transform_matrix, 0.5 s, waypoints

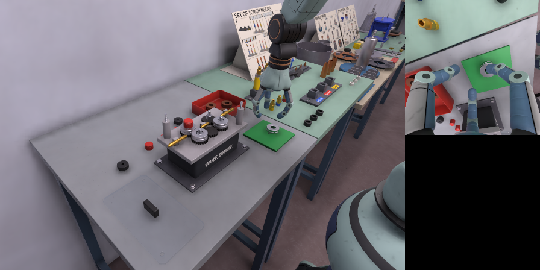R 383 -178 62, 1 0 -100, -65 76 -1, 57, tips 0 -35 147, 32 18 147, -33 18 147. Base. Camera 68 484 467, 54 -60 -59, -73 -68 3
matrix: -0.762 -0.648 0.011 0.383 -0.648 0.762 -0.005 -0.178 -0.005 -0.011 -1.000 0.062; gripper: 0.057; thumb: 0.000 -0.035 0.147; index: 0.032 0.018 0.147; middle: -0.033 0.018 0.147
base: 0.000 0.000 0.000

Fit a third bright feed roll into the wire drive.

matrix: -0.756 -0.654 0.003 0.358 -0.654 0.756 -0.001 -0.174 -0.001 -0.003 -1.000 0.056; thumb: 0.000 -0.035 0.146; index: 0.033 0.018 0.147; middle: -0.033 0.019 0.147
